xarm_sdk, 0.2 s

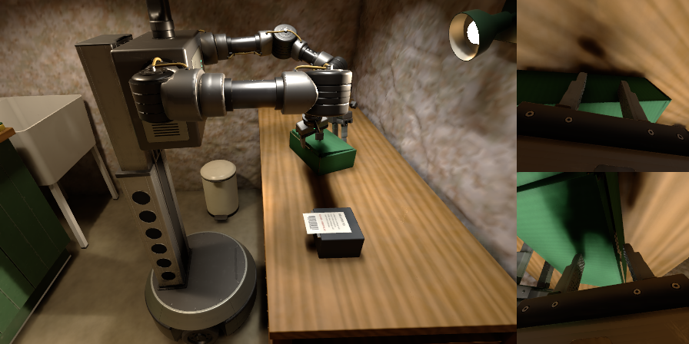R 525 53 96, 15 40 -90, -93 -24 -26, 61. L 666 114 63, 6 -25 -97, 24 -94 26, 49. Base. Camera 248 -874 598, 6 82 -56, 100 -9 -2
right.set_servo_cartesian([525.3, 52.7, 96.2, -163.7, 19.8, -70.1])
right.set_gripper_position(470)
left.set_servo_cartesian([666.4, 114.2, 63.3, 164.9, 0.3, 14.0])
left.set_gripper_position(381)
base.move(0.0, 0.0, 0.0)

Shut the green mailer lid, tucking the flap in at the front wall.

right.set_servo_cartesian([523.5, 52.7, 84.1, -165.2, 19.7, -70.6])
right.set_gripper_position(468)
left.set_servo_cartesian([666.5, 113.5, 64.0, 164.9, 0.3, 14.0])
